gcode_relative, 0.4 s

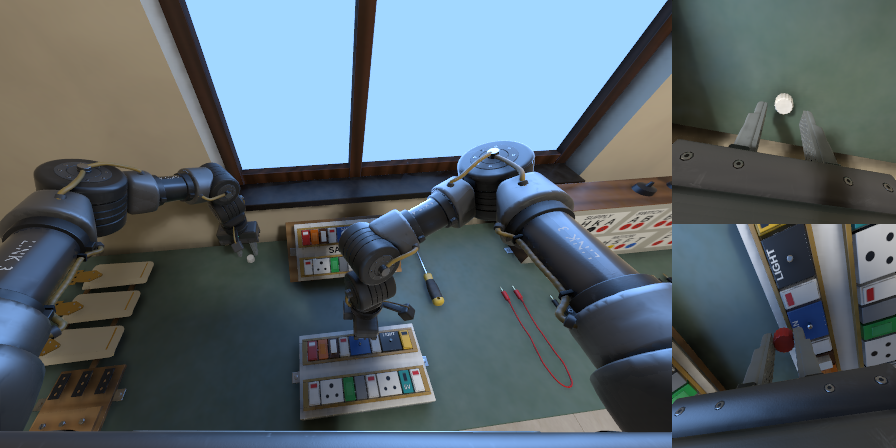R 347 -60 91, 0 0 -100, -100 1 0, 23. L 599 290 47, 0 0 -100, -11 99 0, 40. Base. Head 0 48. Camera 129 0 705, 67 0 -74, 0 -100 0

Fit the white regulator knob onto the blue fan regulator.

T1 G91 G1 X-18.1 Y-55.7 Z0.1 A0.2 B-0.1 C-2.4 S18.8
